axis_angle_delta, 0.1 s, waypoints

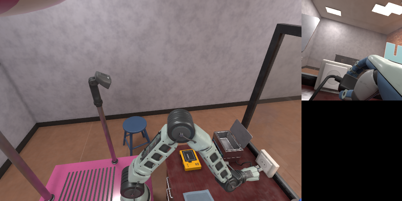R 946 -105 90, 68 41 -61, 73 -26 63, 29, tips 14 16 105, 20 58 105, 7 58 105, -9 35 47, -18 35 43. Camera 353 -554 911, 6 84 -54, 99 -11 -5

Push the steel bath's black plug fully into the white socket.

position: 0.5 0.3 0.0; rotation: -0.60 -0.33 0.72 5.4; gripper: 1.5; thumb: 0.3 4.2 -2.0; index: -0.3 -2.2 -0.8; middle: -0.3 -2.0 -0.9; ring: 0.0 0.0 0.0; little: 0.1 -0.1 0.1
